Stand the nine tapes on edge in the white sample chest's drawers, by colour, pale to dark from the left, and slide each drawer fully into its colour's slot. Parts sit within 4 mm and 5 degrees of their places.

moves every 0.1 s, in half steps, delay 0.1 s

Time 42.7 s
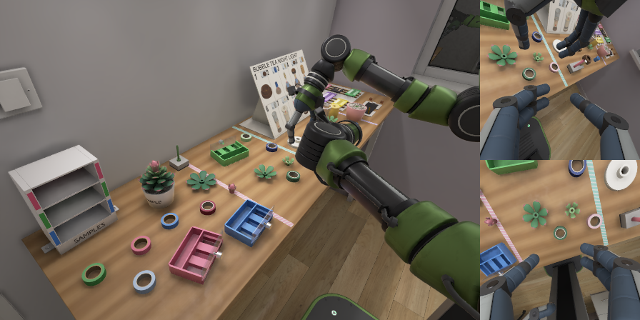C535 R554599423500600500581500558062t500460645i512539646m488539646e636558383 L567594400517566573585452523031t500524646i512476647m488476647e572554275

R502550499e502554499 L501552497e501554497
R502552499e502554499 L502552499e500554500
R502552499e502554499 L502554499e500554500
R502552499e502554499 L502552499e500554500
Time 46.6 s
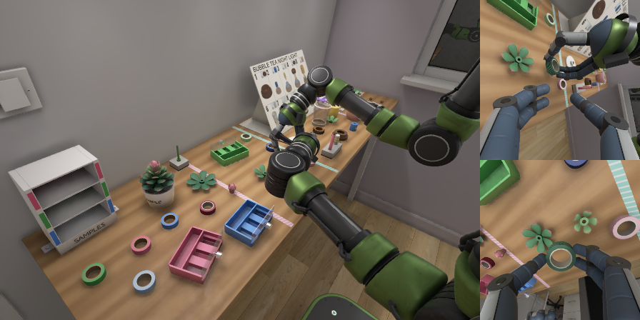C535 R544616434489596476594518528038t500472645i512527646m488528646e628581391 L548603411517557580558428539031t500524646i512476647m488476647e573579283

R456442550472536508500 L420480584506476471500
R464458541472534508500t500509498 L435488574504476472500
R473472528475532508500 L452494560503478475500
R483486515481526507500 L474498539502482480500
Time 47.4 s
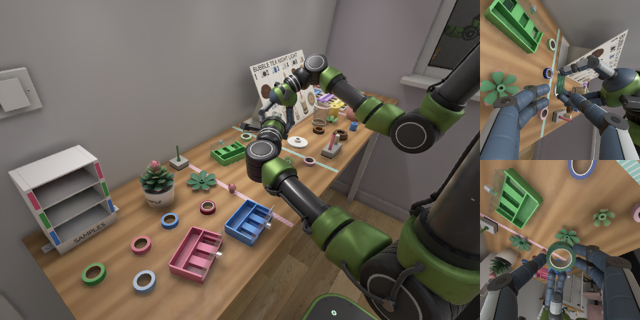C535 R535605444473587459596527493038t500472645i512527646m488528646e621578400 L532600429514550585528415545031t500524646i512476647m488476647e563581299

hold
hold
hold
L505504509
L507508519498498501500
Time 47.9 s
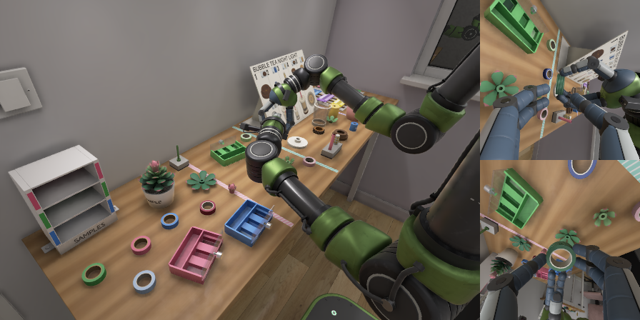C535 R535606444472587459596527492038t500472645i512527646m488528646e622578400 L532600429514550585528415545031t500524646i512476647m488476647e563581299

L507516531
L507520535t500495500i500505500m500505500
L506518534t500491500i500509500m500509500
L507516526t500496499i500504499m500504499
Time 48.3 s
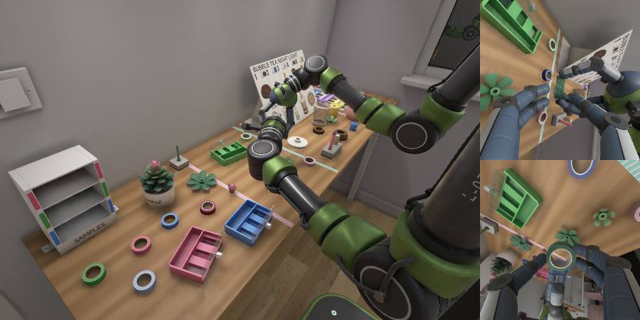C535 R535606443472587459596527492038t500472645i512527646m488528646e622578400 L533603433513551585528416546030t500524646i512477647m488477647e562581302

L503508517t500497500i500503500m500503500
Lt500498499i500502499m500502499
Lt500494498i500505499m500505499
Lt500497500i500503500m500503500
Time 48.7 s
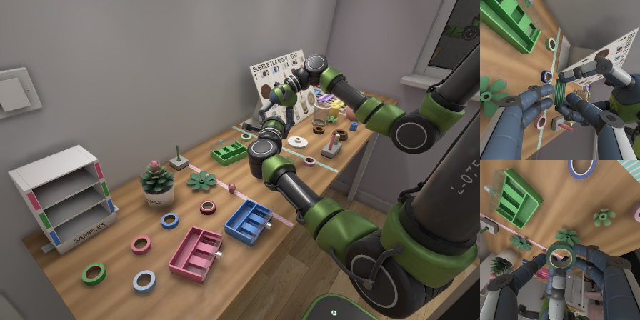C535 R535606444472587459596527492038t500472645i512527646m488528646e622578400 L533605437513551585528416546017t500517645i512483646m488483646e560581305

Lt500499500i500501500m500501500
Rt500506499i500494499m500494499 Lt500496499i500504499m500504499
Rt500502500i500498500m500498500 Lt500491496i500507497m500507497
Rt500499500i500501500m500501500 Lt500491496i500508497m500508497
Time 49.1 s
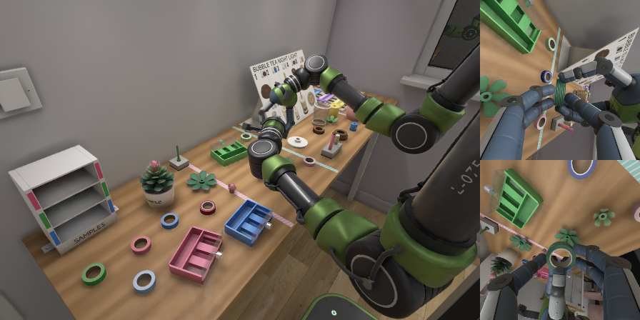C535 R535606444472587459596527492038t500472645i512527646m488528646e622578400 L533605437513551585528416546013t500514645i512485646m488485646e560581305

Rt500498500i500502500m500502500 Lt500491496i500509497m500509497
R502498499t500500499i500500499m500500499 L502498496
R505486504t500499500i500501500m500501500 L500492488
R509474511t500494500i500506500m500506500 L498488480498500501500
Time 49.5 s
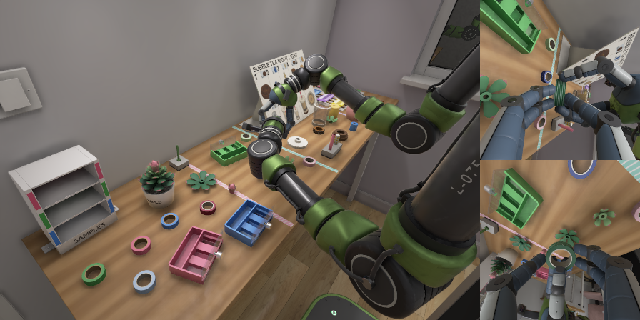C535 R535605444472587459596527492042t500470645i512529646m488529646e622578400 L533605437513551585528416546011t500513644i512486646m488485646e560581305

R516462518t500488500i500510500m500512500 L495486480493504504500
R520462521502502499500i500509500m500510500 L489490486487506510500
R515476521509504495500t500494500i500506500m500506500 L475494497480510517500
R505492520518506491500t500499500m500501500 L459498506473514521500
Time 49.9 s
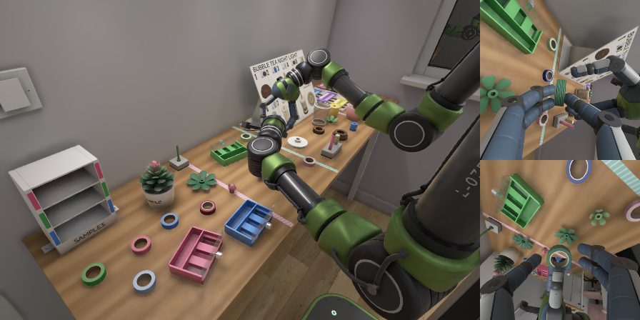C535 R537600447472587460596527492061t500460645i512537646m488539646e621578402 L532603434513555582532419549011t500513644i512486646m488486646e560581305

R493510523527506486500 L437502515468516524500
R482522532534508482500 L417506522466516525500
R468530547537510480500 L403512529465518528500
R458536563539510479500 L395514535465518528500
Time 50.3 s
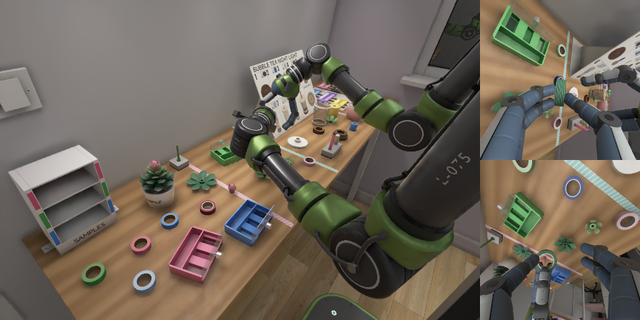C535 R536601451477593472597521492062t500460645i512538646m488539646e620578402 L524604437512568572545432557011t500513644i512486646m488486646e555580313

R449540578541510480500 L390518539465518528500
R442542589541510480500 L394520541465516528500
R438542594540512481500 L399522538465516528500
R437540597540510481500 L413524534465516528500
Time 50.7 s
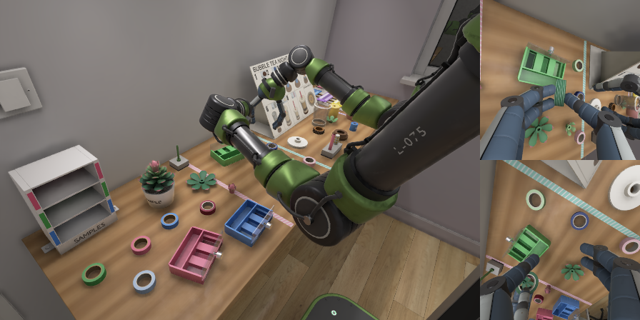C535 R527609466490599497599510489062t500460645i512538646m488539646e610574408 L503608444505584554563455564011t500513644i512486646m488486646e538572334

R442536586538510482500 L432522527469516526500
R451532574535508484500 L451520520471516522500
R465530554526506489500 L472516512476512519500
R475526536516504492500 L489510505483508515500
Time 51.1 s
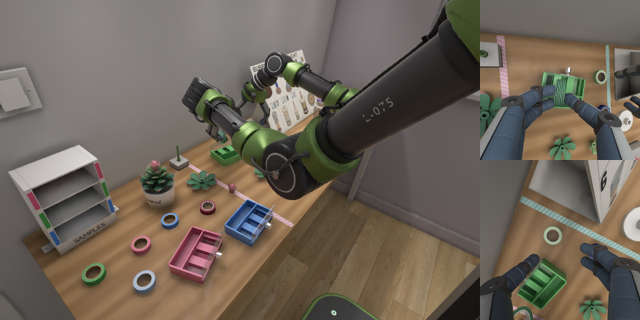C535 R518616481501598518599502485062t500460645i512538646m488539646e600569413 L491613448497593538574476563011t500513644i512486646m488486646e530563346

R488518519 L498504501491504508500
R495508508
hold
hold
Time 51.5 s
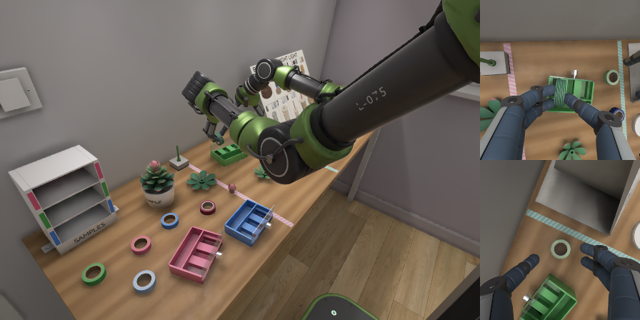C535 R516619485504597522599500484062t500460645i512538646m488539646e598567414 L490614448494594533576483563011t500513644i512486646m488486646e530562348

hold
R501508497 L501514502498500504500
R501520497 L502528503496500505500
R501538497 L503540505496498505500
R501550497 L501542502
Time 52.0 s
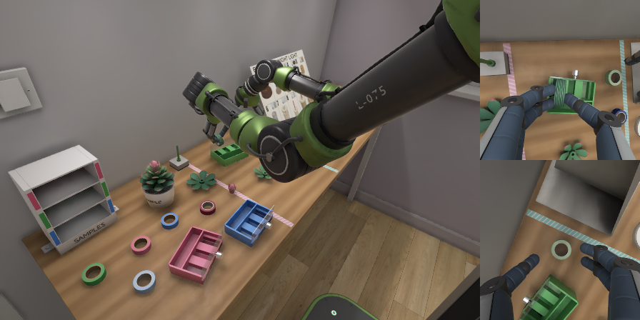C535 R515620485504597523599500484062t500460645i512538646m488539646e598567414 L490616449493595531576485563011t500513644i512486646m488486646e530561349

R499552498 L501538497499500503500
R498548497 L496530493
R500538496 L495522491
R501532497t500504500i500496500m500496500 L493516492
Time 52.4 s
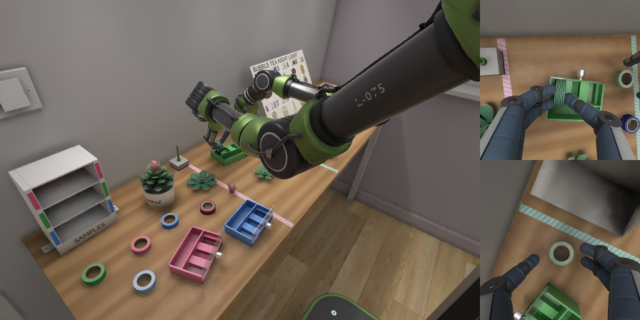C535 R515629485504597523599500484062t500460645i512538646m488539646e597567414 L490623449491595530576487563011t500513644i512486646m488486646e530561349

R501524497t500512500i500488500m500488500 L501514497494500509500
R502520499t500512500m500488500 L509512504485500518500
Rt500503500i500498500m500498500 L515510510481500526500
Rt500506499i500495499m500495499 L515508510481500526500
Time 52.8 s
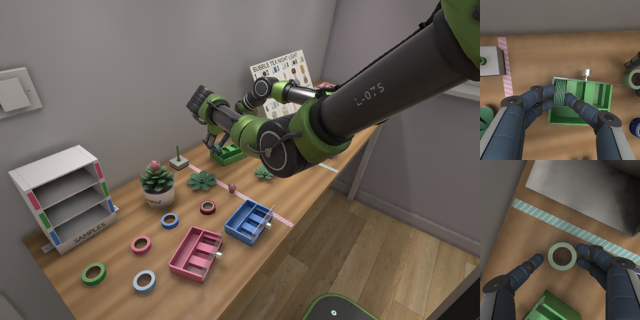C535 R515634485504597523599500484042t500470645i512529647m488530647e597566415 L490626449485595526577495563011t500513644i512486646m488486646e531560351

Rt500501500i500499500m500499500 L511504507
Rt500506499i500495499m500495499 L505502501494500509500
Rt500509498i500493499m500492499
Rt500512497i500491498m500491498
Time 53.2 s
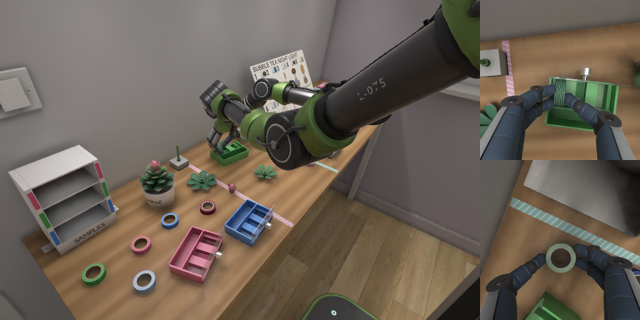C535 R515635485504597523599500484040t500471645i512528646m488529646e597566415 L491627450476595519577507563011t500513644i512486646m488486646e533559353

R501498497
Rt500511497i500491498m500490498
R501490497 Lt500496499i500504499m500504499
R502476496 Lt500499500i500501500m500501500
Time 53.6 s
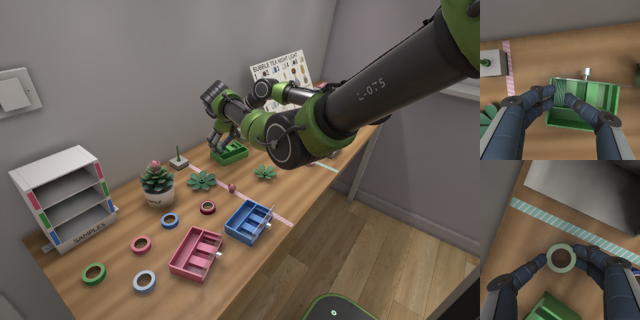C535 R515635485504597523599500484038t500473645i512527646m488528646e597566415 L491627450476595519577507563011t500513644i512486646m488486646e533559353

R505456490 Lt500502500i500499500m500499500
R513438478 Lt500503500i500497500m500497500
R520432467497500502500 L502490496t500503500i500496500m500496500
R525434459491502508500 L502476496
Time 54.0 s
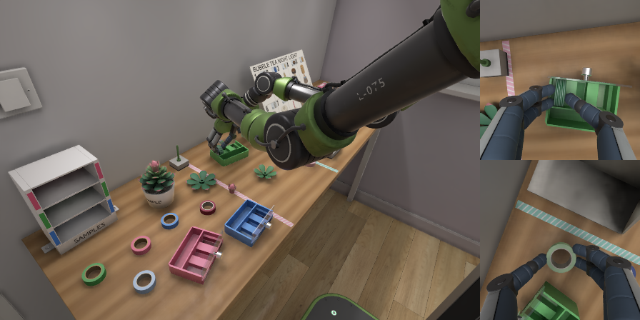C535 R516627483503597523599500484038t500473645i512527646m488528646e599568413 L491627450476595519577507563016t500516644i512484646m488484646e533559353

R529444452482502513500 L502462496t500502500
R535448446474504518500 L501454497501498497500t500503501i500498500m500498500
R538450439467506522500 L509452495505496492500t500506501i500495500m500496500
R542450435463506525500 L519450486510494485500t500506501m500496500
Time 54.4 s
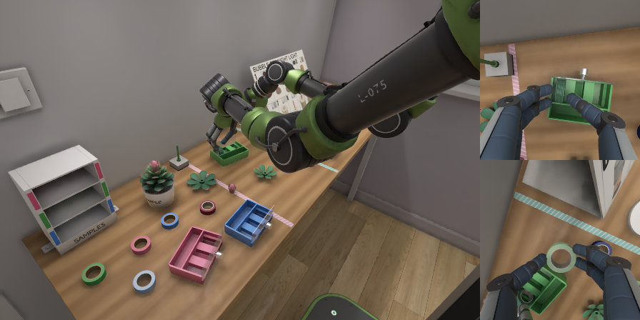C535 R522617473494599510598508481038t500473645i512527646m488528646e607573408 L491620450477595519576505564023t500520645i512480647m488480647e533560352

R545452428462506526500 L542444472514492480500
R548456424462504526500 L566434458516492476500m500498500
R547458420462504526500 L585428446517492474500
R546462421462504526500 L596428442515492475500
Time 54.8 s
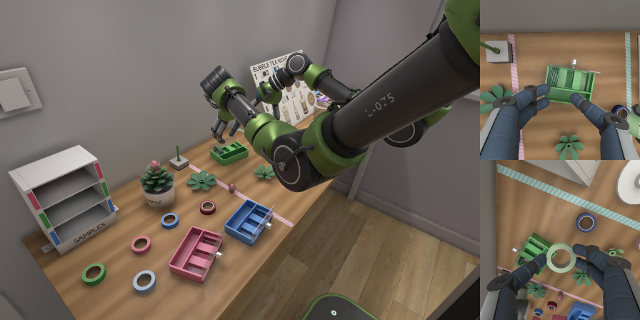C535 R529610461479597489595518475038t500473645i512527646m488528646e617577402 L501610444488596527573490568030t500524646i512476647m488477647e538568343

R545466424462506526500 L599430440515492475500
R542472426460506527500 L602434441514492477500
R539476430460506527500 L604436440514492477500
R535480434460506527500 L606440440515492475500
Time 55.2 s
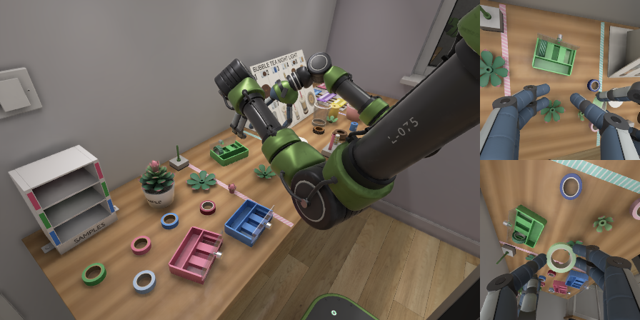C535 R536604448464588469591526467038t500473645i512527646m488528646e626580395 L518599435499594535567475569031t500524646i512476647m488477647e546575330

R530484442463504525500 L601446443516492472500
R524490451465504523500 L590458452517492471500
R517496459470504520500 L568472466517492474500
R510500466478504513500 L543488479513492478500
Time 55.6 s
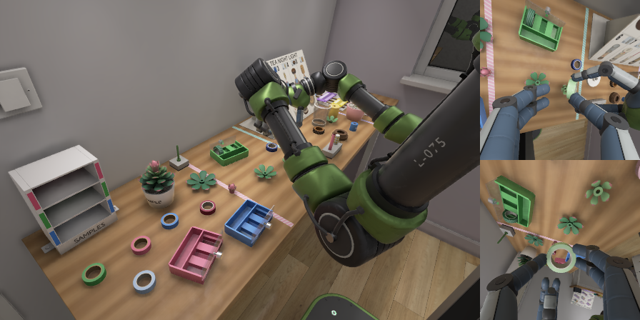C535 R540602439451574453586531459038t500473645i512527646m488528646e632581389 L533591427512589544559458569031t500524646i512476647m488477647e553579318

R504502476486502508500 L523496491510496485500
hold
hold
hold
